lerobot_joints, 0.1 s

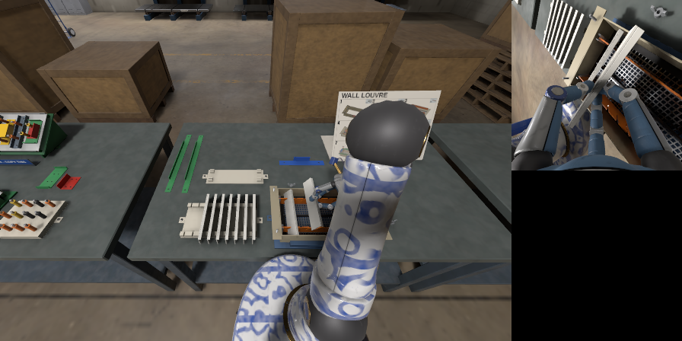R joints 2 26 -40 119 47 83 21, 381 -54 980, 1 70 -72, 1 -72 -70, 1, tips 0 -13 146, 5 3 146, -6 3 146. Torso joints 525. Base. Head 0 49. Camera 19 150 1547, 66 0 -75, 0 -100 0
{"j1.pos": 1.8, "j2.pos": 26.5, "j3.pos": -40.2, "j4.pos": 118.8, "j5.pos": 47.5, "j6.pos": 82.9, "j7.pos": 21.1, "grip.pos": 0, "thumb_x.pos": 0.0, "thumb_y.pos": -12.5, "thumb_z.pos": 146.0, "index_x.pos": 5.0, "index_y.pos": 2.9, "index_z.pos": 146.3, "middle_x.pos": -5.8, "middle_y.pos": 3.1, "middle_z.pos": 146.0, "t1.pos": 524.9, "forward.pos": 0.0, "left.pos": 0.0, "turn_left.pos": 0.0, "pan.pos": 0.1, "tilt.pos": 48.7}

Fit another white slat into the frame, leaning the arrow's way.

{"j1.pos": 3.9, "j2.pos": 30.3, "j3.pos": -39.0, "j4.pos": 118.5, "j5.pos": 49.1, "j6.pos": 82.8, "j7.pos": 18.1, "grip.pos": 0, "thumb_x.pos": 0.0, "thumb_y.pos": 0.0, "thumb_z.pos": 139.4, "index_x.pos": -11.8, "index_y.pos": -7.0, "index_z.pos": 134.5, "middle_x.pos": 9.1, "middle_y.pos": -5.0, "middle_z.pos": 135.7, "t1.pos": 524.9, "forward.pos": 0.0, "left.pos": 0.1, "turn_left.pos": 0.0, "pan.pos": 0.1, "tilt.pos": 48.7}
